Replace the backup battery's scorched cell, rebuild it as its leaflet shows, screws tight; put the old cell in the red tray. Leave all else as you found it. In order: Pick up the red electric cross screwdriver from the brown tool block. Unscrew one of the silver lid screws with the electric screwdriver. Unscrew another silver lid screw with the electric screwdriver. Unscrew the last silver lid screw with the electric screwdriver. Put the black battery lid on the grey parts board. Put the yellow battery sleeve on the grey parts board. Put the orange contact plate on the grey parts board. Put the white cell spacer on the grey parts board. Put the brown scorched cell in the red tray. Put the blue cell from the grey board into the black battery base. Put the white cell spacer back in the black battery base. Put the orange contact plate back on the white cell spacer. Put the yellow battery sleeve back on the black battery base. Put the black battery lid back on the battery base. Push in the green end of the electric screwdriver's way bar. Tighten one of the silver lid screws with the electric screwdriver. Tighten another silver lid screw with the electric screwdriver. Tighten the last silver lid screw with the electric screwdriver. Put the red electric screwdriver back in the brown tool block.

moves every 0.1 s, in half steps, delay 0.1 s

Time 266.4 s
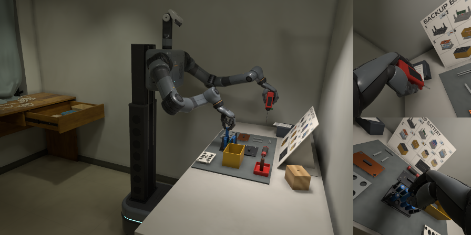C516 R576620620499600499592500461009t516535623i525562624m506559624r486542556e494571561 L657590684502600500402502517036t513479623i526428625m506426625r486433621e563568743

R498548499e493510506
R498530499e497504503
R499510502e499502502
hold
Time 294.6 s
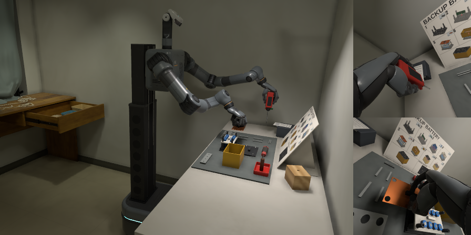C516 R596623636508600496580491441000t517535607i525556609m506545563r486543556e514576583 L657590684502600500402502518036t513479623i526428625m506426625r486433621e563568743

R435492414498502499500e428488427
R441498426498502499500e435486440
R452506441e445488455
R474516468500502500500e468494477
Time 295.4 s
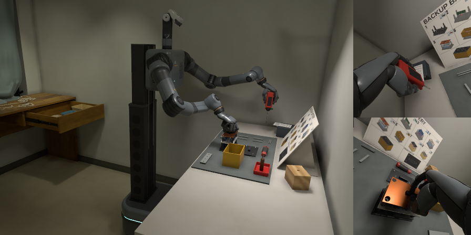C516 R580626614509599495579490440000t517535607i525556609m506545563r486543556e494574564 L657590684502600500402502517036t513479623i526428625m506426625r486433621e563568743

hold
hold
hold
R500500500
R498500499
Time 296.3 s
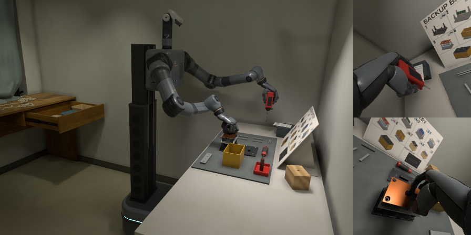C516 R580627614509599495579490440000t517535607i525556609m506545563r486543556e494574564 L657590684502600500402502517036t513479623i526428625m506426625r486433621e563568743

R500508500
R500508500
R498508499
R498508499t504515492
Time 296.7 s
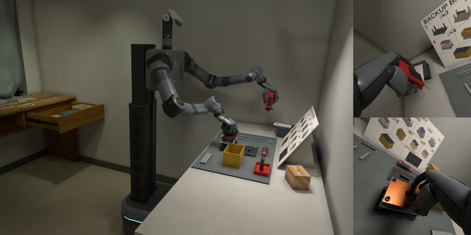C516 R580629614509599495579490440000t516535607i525555609m506545563r486543556e494575565 L657590684502600500402502517036t513479623i526428625m506426625r486433621e563568743

R497508501
R499508502
R500506500
R498498499
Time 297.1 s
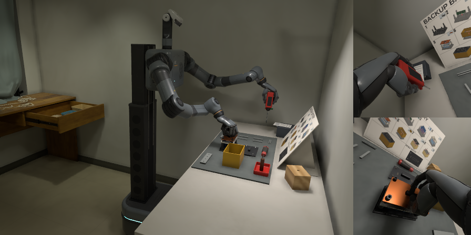C516 R580631614509599495579490440000t517535607i525556609m506545563r486543556e494576565 L657590684502600500402502517036t513479623i526428625m506426625r486433621e563568743

hold
hold
hold
hold
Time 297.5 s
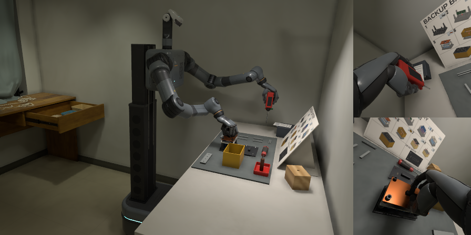C516 R580631614509600495579490440000t517535607i525556609m506545563r486543556e494576565 L657590684502600500402502517036t513479623i526428625m506426625r486433621e563568743

hold
R500500500t503511495i499488492
Rt501504499i500496498
Rt500499500i500501500
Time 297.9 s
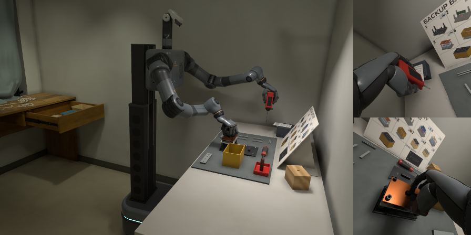C516 R580631614509599495579490440000t517535607i525556609m506545563r486543556e494576565 L657590684502600500402502517036t513479623i526428625m506426625r486433621e563568743

Rt500498500
Rt500498500i500502500
Rt500497500i500502500
Rt500494501i501506500m500499502r500499502
Rm500499505r500499505
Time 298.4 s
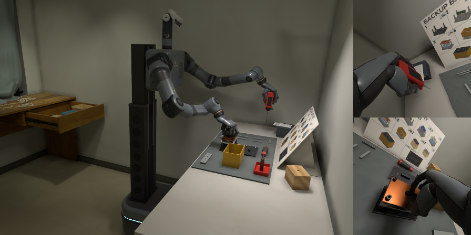C516 R580631614509599495579490440003t517532607i525558609m506545563r486543556e494576565 L657590684502600500402502517036t513479623i526428625m506426625r486433621e563568743

Rt501494501m500500506r500499505
Rm500500506r500499505
R498498499m500500506r500499505
R498490499m500499505r500499504
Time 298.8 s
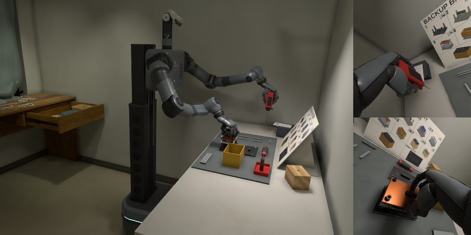C516 R580631614509599495579490440010t517527607i525563609m506544570r487541562e494576565 L657590684502600500402502517036t513479623i526428625m506426625r486433621e563568743

R500480500r500499503
R500468500t500503500m500500502
R500462500
R498474499r500500501
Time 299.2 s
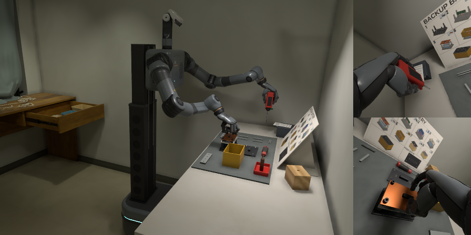C516 R580626614509599495579490440010t518527608i525563609m506544575r487540566e494575565 L657590684502600500402502517036t513479623i526428625m506426625r486433621e563568743

hold
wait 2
Rt500500501i500502502m500500501
Rt499494507i501510510m500501511
Rt499479515i502526516m500514534
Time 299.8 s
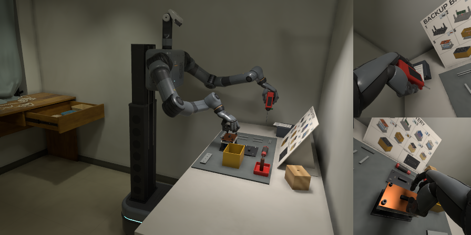C516 R580624614509599495579490440009t518529608i525564611m506544576r487540567e494574564 L657590684502600500402502517036t513479623i526428625m506426625r486433621e563568743

Rt499466514i503536512m500544546
Rt501468507i503530503m500558536
Rt501478499i501514498m500548515
Ri501505498m500525501
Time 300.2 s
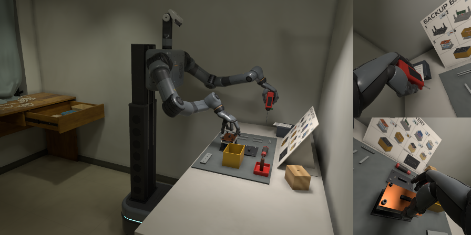C516 R580624614509599495579490440086t517494624i529602625m506591625r487540567e494574564 L657590684502600500402502517036t513479623i526428625m506426625r486433621e563568743

Rm500509499
hold
hold
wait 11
R496490471499496502500t500502501i500502500m500497500
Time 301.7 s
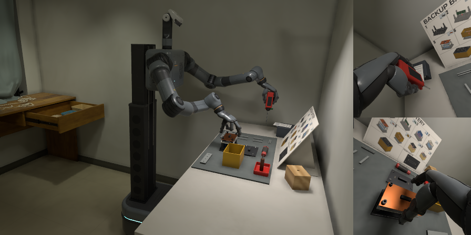C516 R580624614509599495579490440096t517487622i529602625m506607625r487540567e494574564 L657590684502600500402502517036t513479623i526428625m506426625r486433621e563568743

R496482438500490504500e471460454
R493486418502486505500m500498500e458448447 Lm500512497
R494494412502486505500e450448451
R492500409502486505500e451444455
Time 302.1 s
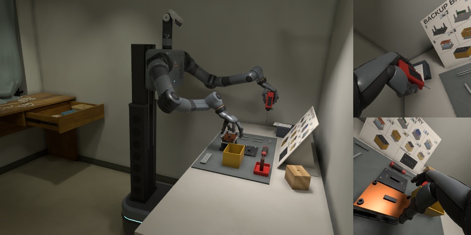C516 R579621600506600496584493446096t517489623i529603624m506604625r487540567e489567557 L657590684502600500402502517036t513479623i526428625m506425625r486433621e563568743

R494500412503488503500e453442460
R494498412503488503500
R492500411502486505500
R492504411502486505500
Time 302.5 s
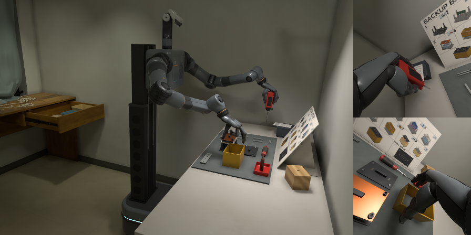C516 R577621581503600498589497455096t517489623i529603624m506604625r487540567e478555548 L657590684502600500402502517036t513479623i526428625m506425625r486433621e563568743

R494504421500488504500
R497504452
R499502485500498500500
hold
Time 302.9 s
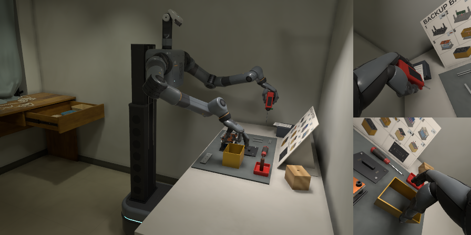C516 R576622567500600499592500461096t517489623i529603624m506604625r487540567e473547545 L657590684502600500402502517036t513479623i526428625m506425625r486433621e563568743

hold
hold
R498500499
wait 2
R498514499
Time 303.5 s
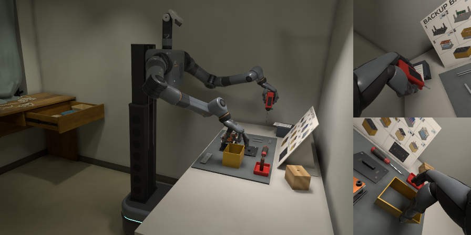C516 R576622567500600499592500462096t517489623i529603624m506604625r487540567e473547545 L657590684502600500402502517036t513479623i526428625m506425625r486433621e563568743

R496530499500502500500
R496534499
R498530499
R499518502
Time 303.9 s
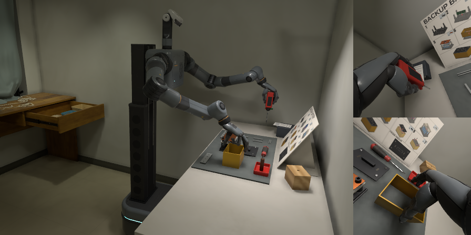C516 R576627567500600499592500461096t517489623i529603624m506604625r487540567e473550546 L657590684502600500402502517036t513479623i526428625m506425625r486433621e563568743

hold
hold
Rt500504501i500496500m500498500
Rt500506501i499493501m500495500
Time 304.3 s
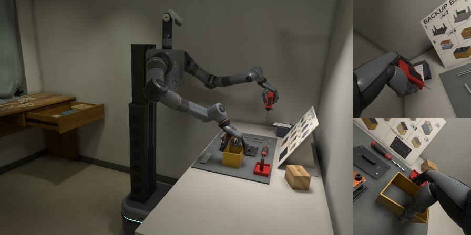C516 R576630567500600499592500461096t517489623i529603624m506604625r487540567e473552546 L657590684502600500402502517036t513479623i526428625m506425625r486433621e563568743

hold
Ri500495500m500495500
Rt500498500i500501500m500495500
Ri500501500m500495500
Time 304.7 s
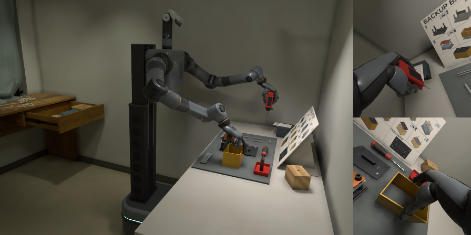C516 R576630567500600499592500461088t517493623i528597625m506599625r487540567e473552546 L657590684502600500402502517036t513479623i526428625m506425625r486433621e563568743

Rm500499500
Rt500508502i500494501m500496500r500500499
Rt500519503i499488501m500492500r500500497
Rt500528503i499485501m500487499
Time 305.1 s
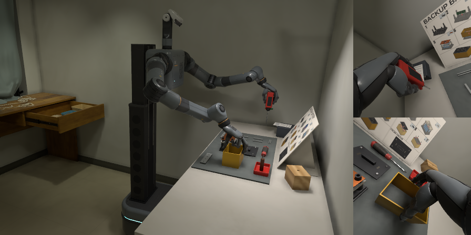C516 R576630567500600499592500461087t517493624i528597625m506596625r487540567e473552546 L657590684502600500402502517036t513479623i526428625m506425625r486433621e563568743

Rr500500497
Rt501525502i499485501m500485499r500500497
R498492499r500500497
R498486499r500500497
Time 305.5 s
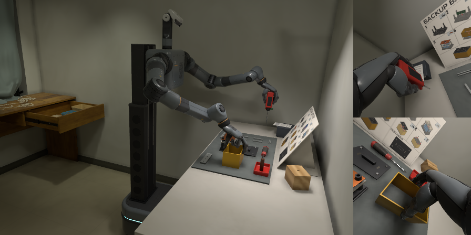C516 R576630567500600499592500461081t516497625i528595625m506595625r487540562e473552546 L657590684502600500402502517036t513479623i526428625m506425625r486433621e563568743

R500482500r500500497
R500482500e502482494
R500474500r500501497
R500464500
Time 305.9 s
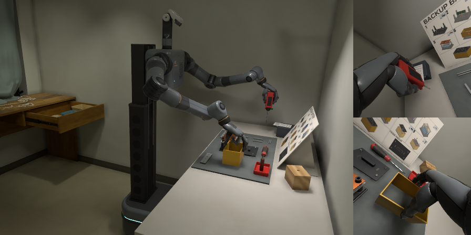C516 R576626567500600499592500461081t516497625i528595625m506595625r487540559e473549545 L657590684502600500402502517036t513479623i526428625m506425625r486433621e563568743

R498456499
R498454499t502524502r500501499
R500454500
R500452500
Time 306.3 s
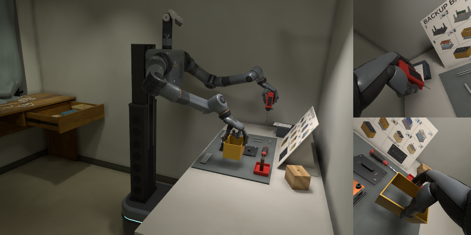C516 R576617567500600499592500461081t516497625i528595625m506595625r487542557e472544544 L657590684502600500402502517036t513479623i526428625m506425625r486433621e563568743

R500452500
R500456500
R499470502
R498488499
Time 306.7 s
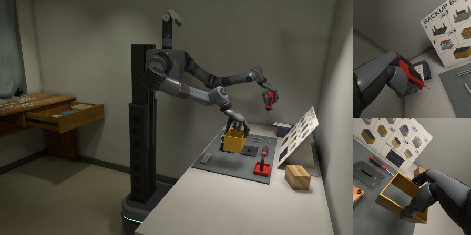C516 R576607567500600499592500461081t517497625i528595625m506595625r486542557e471539543 L657590684502600500402502517036t513479623i526428625m506425625r486433621e563568743

hold
hold
hold
hold
R501496541
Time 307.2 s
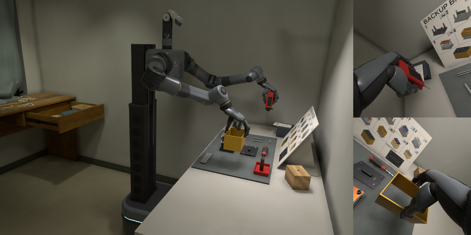C516 R576607567500600499592500461081t517497625i528595625m506595625r486542557e471538543 L657590684502600500402502517036t513479623i526428625m506425625r486433621e563568743

R505496581
R507496597e544536508
R507496597
R506496595498498499500
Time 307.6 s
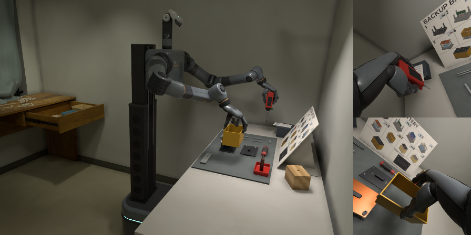C516 R577606584500600499592500461081t517497625i528595625m506595625r486542557e477544544 L657590684502600500402502517036t513479623i526428625m506425625r486433621e563568743

R507496593
R506496595
R505498592
R506502578e553532534
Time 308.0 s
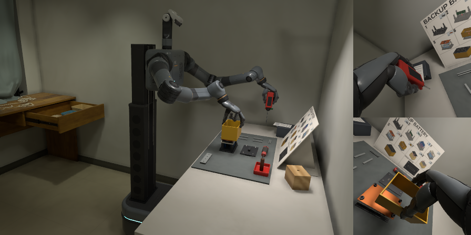C516 R579606604500600499592499461081t517497625i528595625m506595625r486542557e489554549 L657590684502600500402502517036t513479623i526428625m506425625r486433621e563568743

R504506562e543522527
R500504532
R498502510
hold
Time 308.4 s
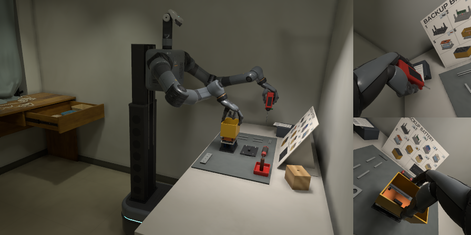C516 R580607615500600498592499461081t517497625i528595625m506595625r486542557e498559555 L657590684502600500402502517036t513479623i526428625m506425625r486433621e563568743

hold
hold
hold
R497510501498500499500
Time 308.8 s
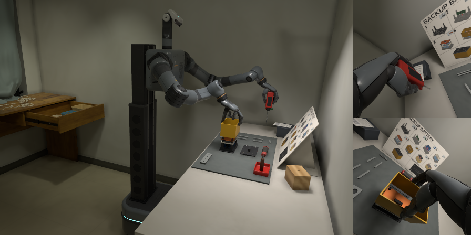C516 R580607615500600499592499461081t517497625i528595625m506595625r486542557e498560555 L657590684502600500402502517036t513479623i526428625m506425625r486433621e563568743

R495524502
R497534503
R500538500
R498542499
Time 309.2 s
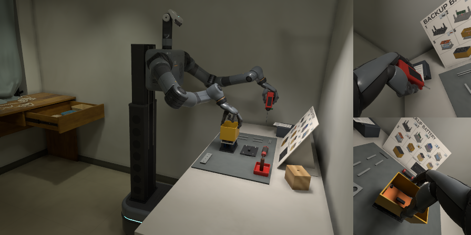C516 R579612615501600498592499461081t517497625i528595625m506595625r486542557e497562556 L657590684502600500402502517036t513479623i526428625m506425625r486433621e563568743

R498542499
R497540501
R497538501e498510506
R498524499e501502503
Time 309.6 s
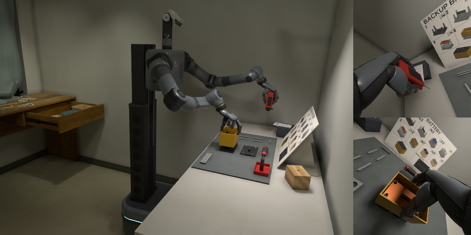C516 R579622615500600498592499461081t517497625i528595625m506595625r486542557e496565558 L657590684502600500402502517036t513479623i526428625m506425625r486433621e563568743

R500508500
hold
hold
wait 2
R499500497502500501500
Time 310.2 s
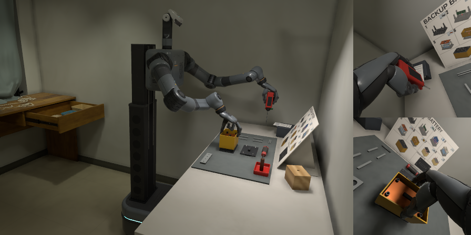C516 R579625615500600498592499461081t517497625i528595625m506595625r486542557e496566558 L657590684502600500402502517036t513479623i526428625m506425625r486433621e563568743

R499502497t502523502r500501500
R499506497
R500508500
R499508502
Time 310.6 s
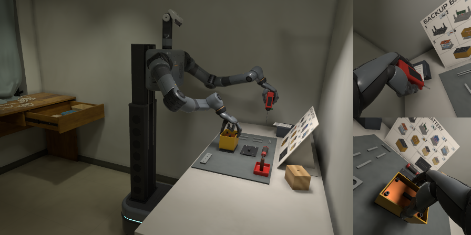C516 R580626615500600499592499461081t517496624i528594625m506594625r486543556e496566558 L657590684502600500402502517036t513479623i526428625m506425625r486433621e563568743

R498498499
R498492499
hold
hold
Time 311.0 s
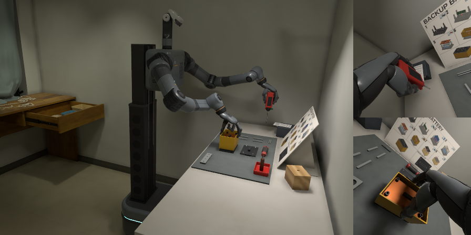C516 R580626615500600498592499461081t517496624i528594625m506594625r486543556e496566558 L657590684502600500402502517036t513479623i526428625m506425625r486433621e563568743

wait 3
R497500501
hold
R499502502
R499502502
R497502501
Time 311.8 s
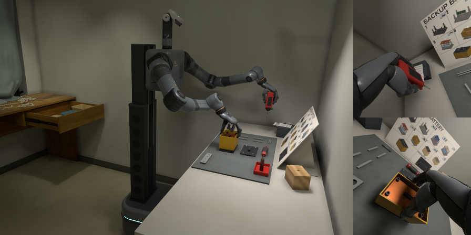C516 R580626615500600498592499461081t517496624i528594625m506594625r486543556e496566558 L657590684502600500402502517036t513479623i526428625m506425625r486433621e563568743

hold
R498502499
hold
hold
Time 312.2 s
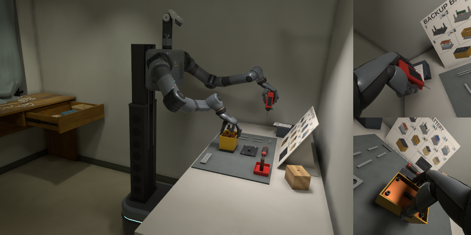C516 R580627615500600498592499461081t517496624i528594625m506594625r486543556e496566558 L657590684502600500402502517036t513479623i526428625m506425625r486433621e563568743

hold
R497500501
R497504501
R498508499
R498508499
R499506502
